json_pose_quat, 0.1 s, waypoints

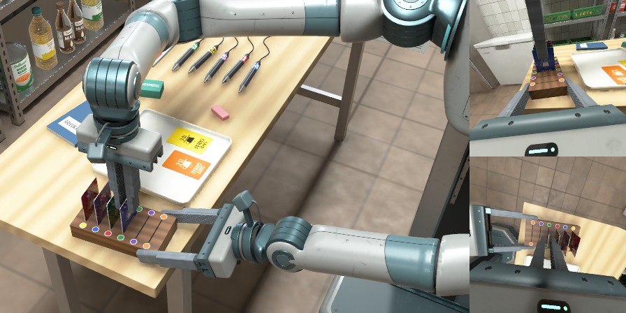R 528 -570 949, 0 0 -100, 10 -99 0, 13. L 521 -518 881, 9 -93 -34, -99 -10 0, 88. Camera 1133 -100 1789, -66 -29 -69, -44 90 4
{"right": {"position": [0.528, -0.570, 0.949], "rotation": [0.001, -0.999, -0.051, 0.000], "gripper": 0.013}, "left": {"position": [0.521, -0.518, 0.881], "rotation": [0.384, 0.609, -0.549, 0.424], "gripper": 0.088}}

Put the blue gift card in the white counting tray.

{"right": {"position": [0.527, -0.570, 0.949], "rotation": [0.000, -0.999, -0.052, -0.002], "gripper": 0.000}, "left": {"rotation": [0.383, 0.609, -0.548, 0.427], "gripper": 0.077}}
